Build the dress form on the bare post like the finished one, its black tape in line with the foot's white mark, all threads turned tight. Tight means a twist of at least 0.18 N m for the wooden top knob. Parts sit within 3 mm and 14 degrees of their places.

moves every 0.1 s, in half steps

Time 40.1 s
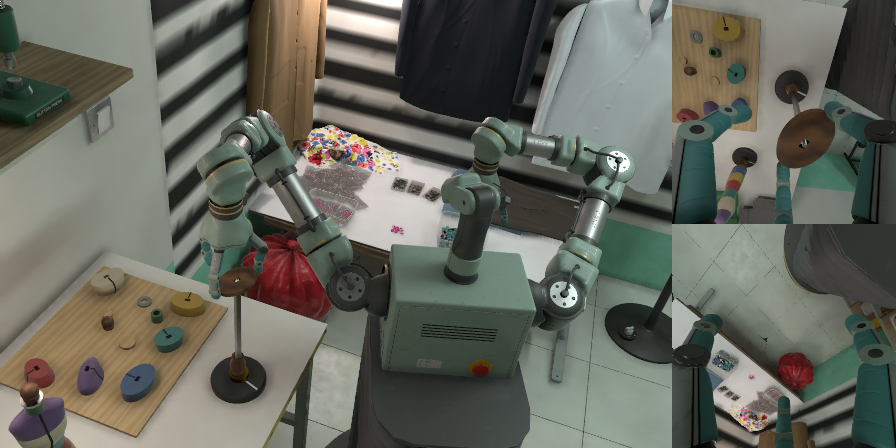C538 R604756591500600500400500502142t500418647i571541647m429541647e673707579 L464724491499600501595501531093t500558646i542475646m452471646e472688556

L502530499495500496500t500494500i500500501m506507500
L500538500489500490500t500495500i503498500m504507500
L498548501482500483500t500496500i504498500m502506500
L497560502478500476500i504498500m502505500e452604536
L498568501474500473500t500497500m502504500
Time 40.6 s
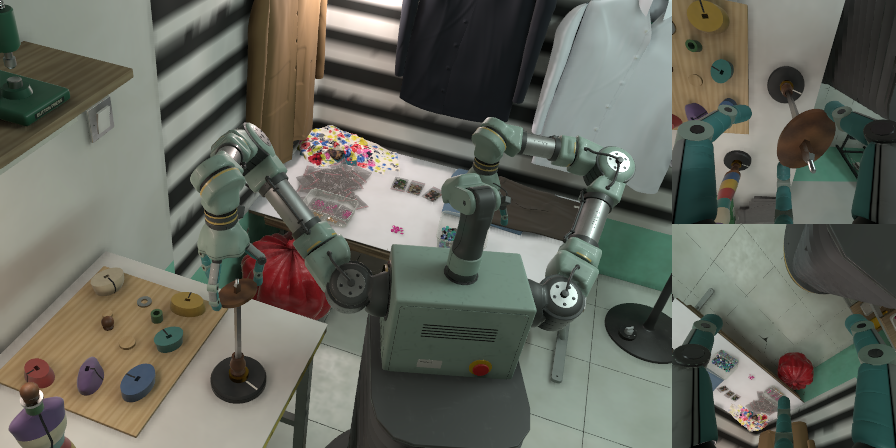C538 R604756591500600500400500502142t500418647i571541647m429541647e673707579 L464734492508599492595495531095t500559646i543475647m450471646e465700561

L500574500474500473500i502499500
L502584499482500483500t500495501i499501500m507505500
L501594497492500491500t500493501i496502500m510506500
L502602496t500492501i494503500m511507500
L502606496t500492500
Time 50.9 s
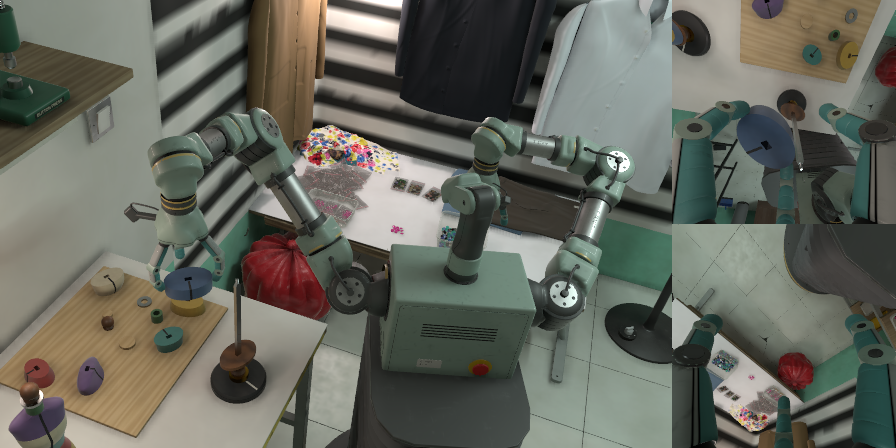C538 R604756591500600500400500502142t500418647i571541647m429541647e673707579 L446717483501600499464501593092t500553647i547477647m449475647e471680544

L531464509501454502500
L535466511500454500500
L538472512500454500500
L542478514500454500500
L544486515500456500500
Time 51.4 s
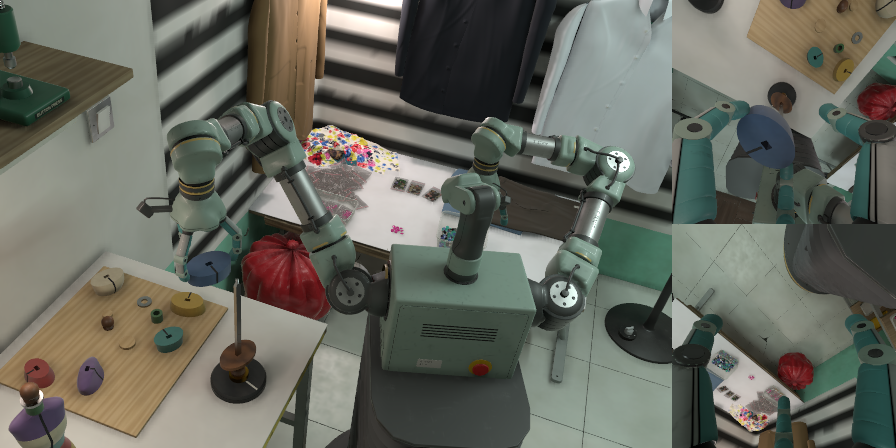C538 R604756591500600500400500502142t500418647i571541647m429541647e673707579 L454710487500600500432500573092t500553647i547477647m449475647e478676546

L544494515500460500500
L544498515500468500500e510512529
L543502513500480500500
L538502512
L527502507
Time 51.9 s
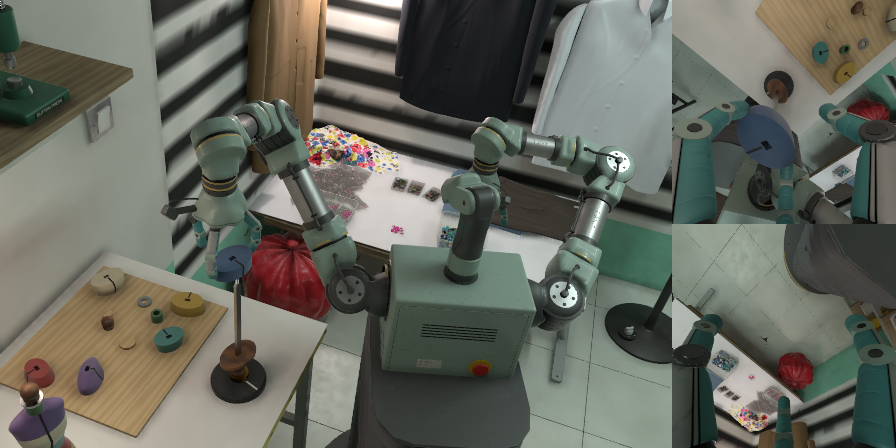C538 R604757591500600500400500502142t500418647i571541647m429541647e673707579 L463711490500600499420500560092t500553647i547477647m449475647e480678551

hold
L506498499
hold
hold
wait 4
L502510496499498498500
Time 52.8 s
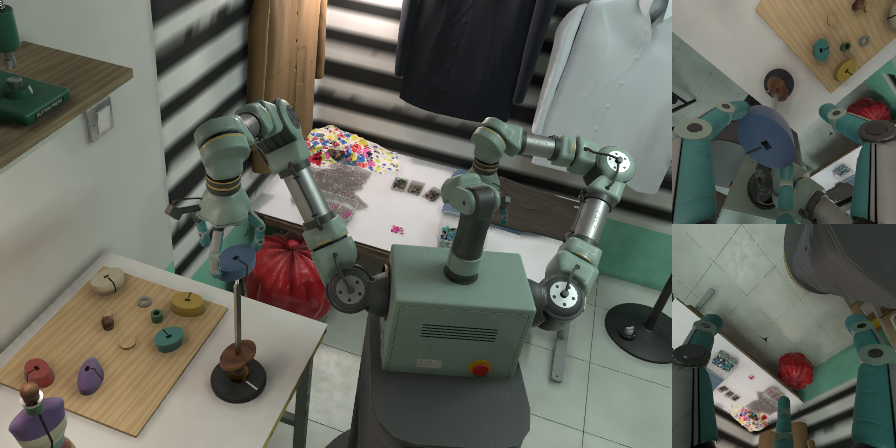C538 R604756591500600500400500502142t500418647i571541647m429541647e673707579 L464711490500600499420501560092t500553647i547477647m449475647e481678552

L502522496497498495500
L502528496
L502524496
L502520496499500498500
L505514497
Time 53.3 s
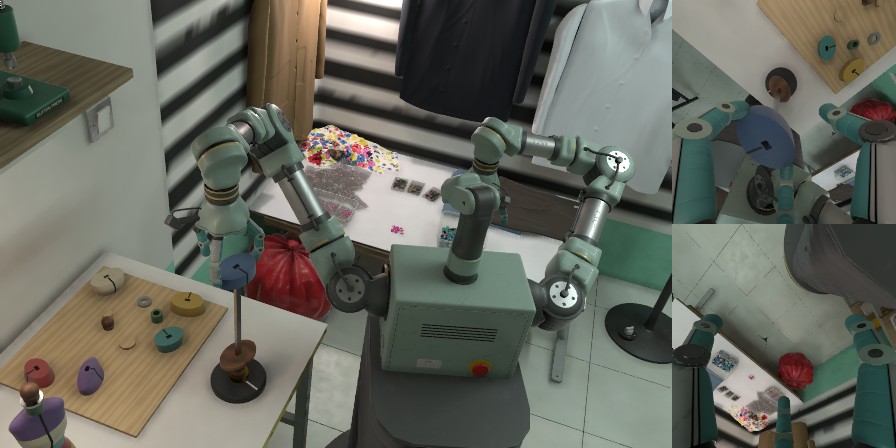C538 R604757591500600500400500502142t500418647i571541647m429541647e673707579 L464716490503600498419504559092t500553647i547477647m449475647e477682554

L503512498
L503512498
L501516497
L501518497
L501520497
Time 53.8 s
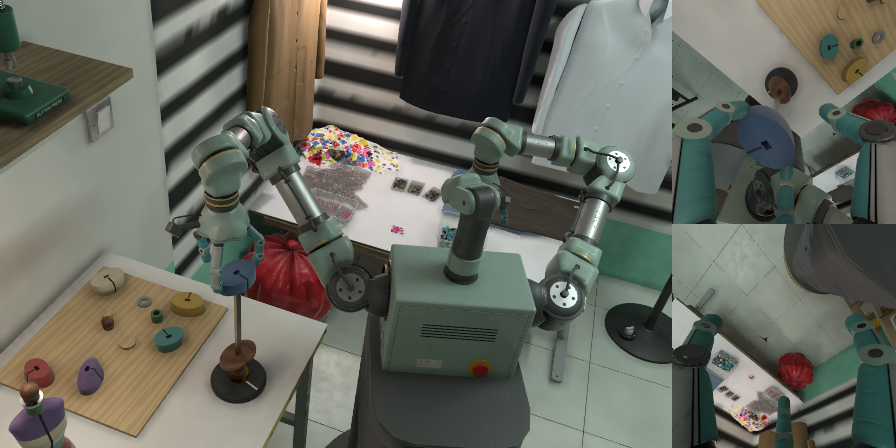C538 R604756591500600500400500502142t500418647i571541647m429541647e673707579 L464720490503600498419504559092t500553647i547477647m449475647e474685555

L503522498
L503526498499500498500
L502532499497500495500
L500542500491500489500
L498552501487500482500
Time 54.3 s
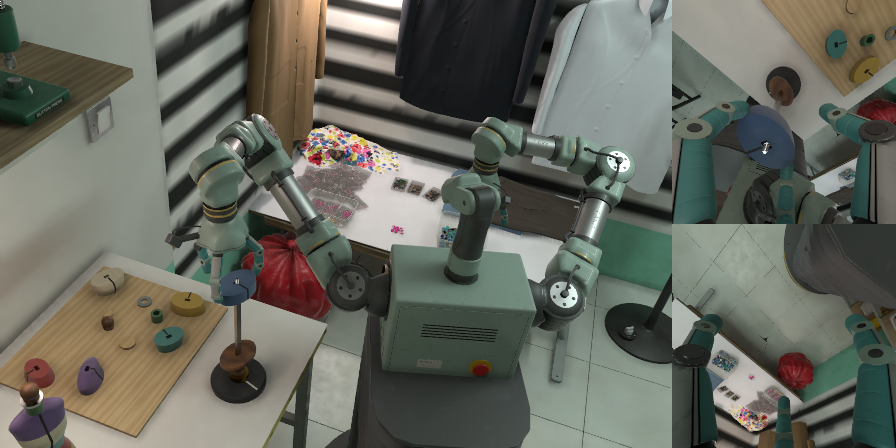C538 R604756591500600500400500502142t500418647i571541647m429541647e673707579 L464728490507600494420509559092t500553647i547477647m449475647e470691557

L498566501483500475500
L497576499481500472500
L499588498480500475500
L499596498483500480500
L502600499
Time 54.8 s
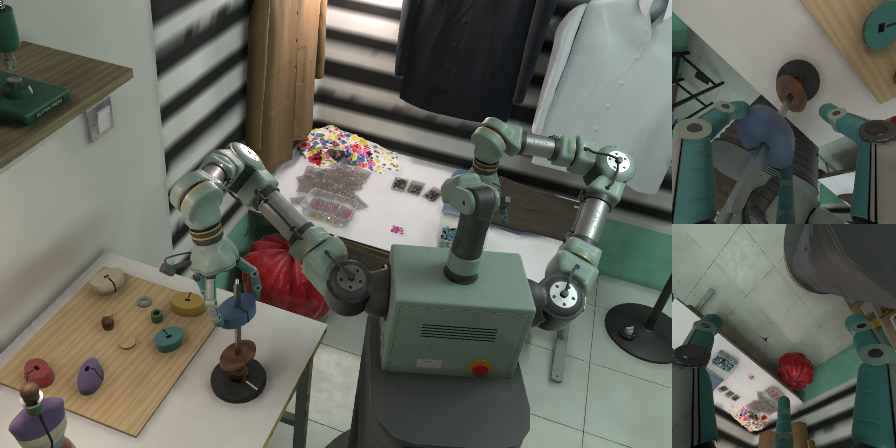C538 R604756591500600500400500502142t500418647i571541647m429541647e673707579 L464746490525595481423532556092t500553647i547476647m449475647e460713564

L503600498497500495500e486580520
L503598498
L502596496
L502582499
L502566499
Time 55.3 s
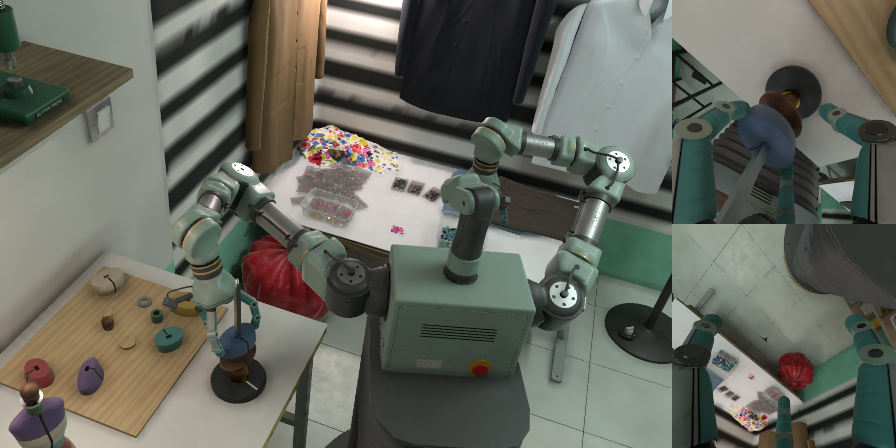C538 R604756591500600500400500502142t500418647i571541647m429541647e673707579 L464767490527594480424533556092t500553647i547477647m449475647e458728568

L502544499
L502528499
hold
L502504499
L501500497t500503500i494500500m507500500
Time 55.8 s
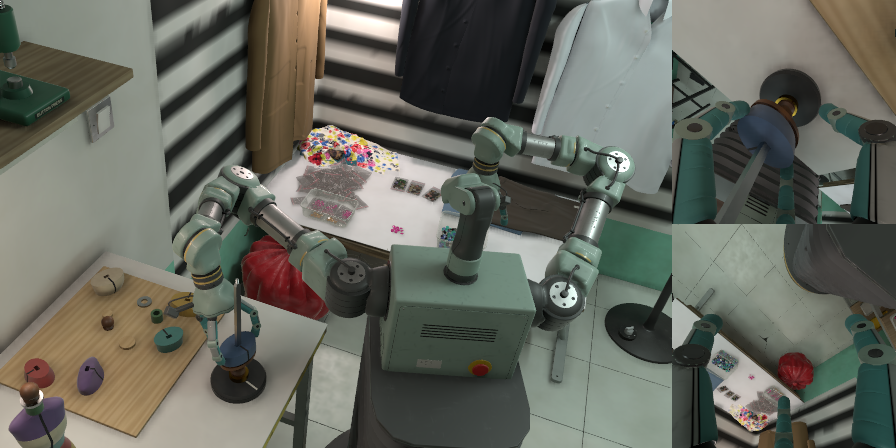C538 R604756591500600500400500502142t500418647i571541647m429541647e673707579 L464772490526594480424533556092t500553647i547477647m449475647e458731569

L499500498t500509500i503495501m499496501
L498498501t500512500i509491500m494493500
L495498503i509491500m494492500
L493496504i507494499m495494499
L493496504m498497499
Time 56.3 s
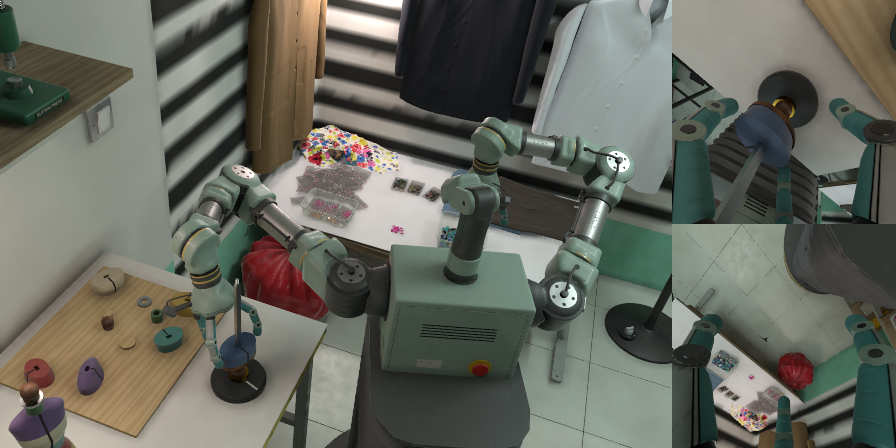C538 R604756591500600500400500502142t500418647i571541647m429541647e673707579 L463772491526594480424533556114t500565647i556467647m443467647e459730569

Li501499500
L498496501
Lm500501500
hold
hold
L488488507
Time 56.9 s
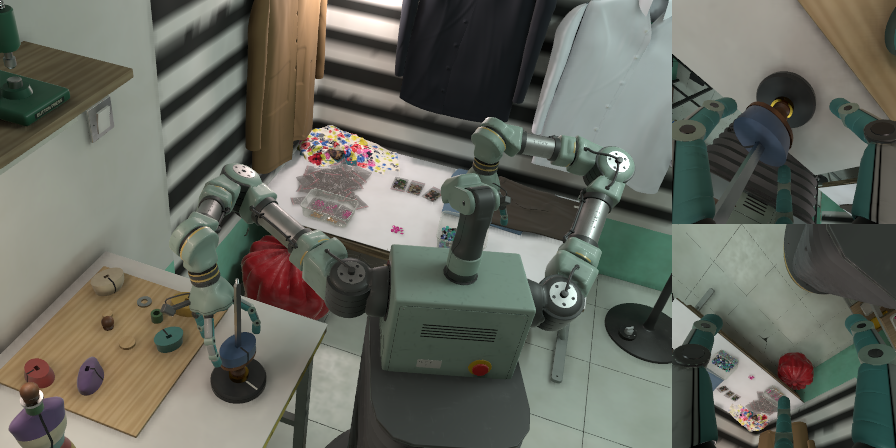C538 R604756591500600500400500502142t500418647i571541647m429541647e673707579 L462772492526594480424533556115t500565647i557467647m443467646e459730570

L470480520t500497500i497502500m503502501
L446470542t500496500i495503501m507503501
L432468562499500503500t500487500i483510501m519510501
L428478579496502512500t500499500i497502500m504502500
L432494588490506522500t500490500i486509499m514508499
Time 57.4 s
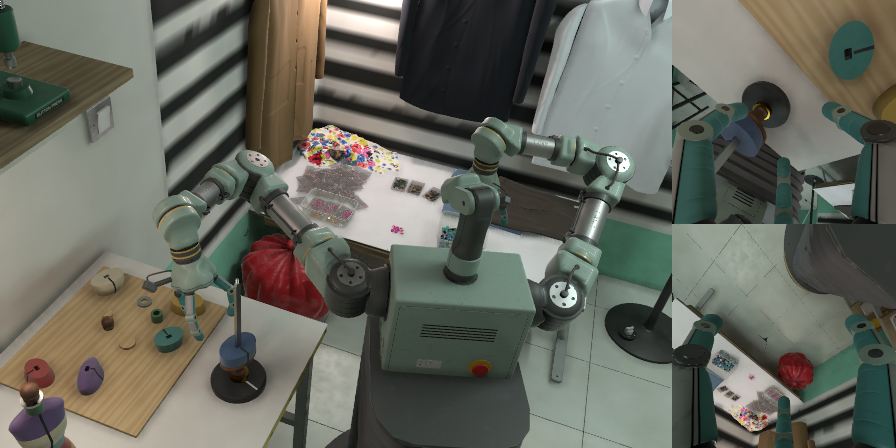C538 R604756591500600500400500502142t500418647i571541647m429541647e673707579 L451767502525595479423532556092t500556647i546473648m455474647e466724575

L437510597487508529500t500506499i507496499m491495499
L441520599486508532500
L444526600488508531500e584546561
L448526595490508530500t500503500e580552554
L457522580491508524500
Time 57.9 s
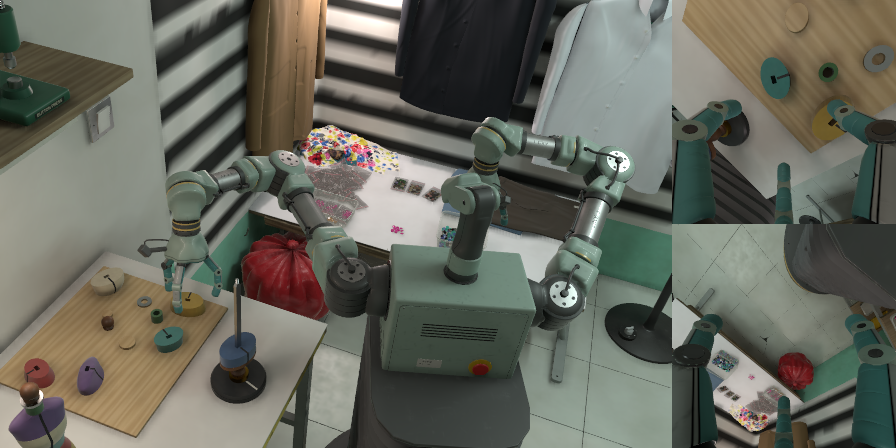C538 R604756591500600500400500502142t500418647i571541647m429541647e673707579 L437772523502595469421521558107t500562646i553470647m447469647e484731588

L468516559
L483508534498502508500
L492502514
hold
hold
hold
